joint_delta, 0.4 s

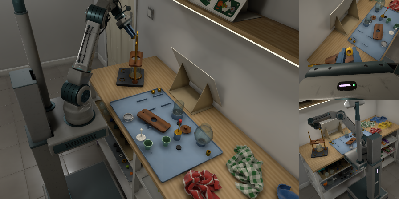R joints -33 32 24 74 -52 91 -68, 536 311 385, 42 -52 -74, -77 -63 0, 22. Torso joints 602. Base. Camera -140 -964 1024, 43 65 -63, 86 -51 7

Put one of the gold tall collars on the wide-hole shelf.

R533504513531487469510495 T499 B500500500
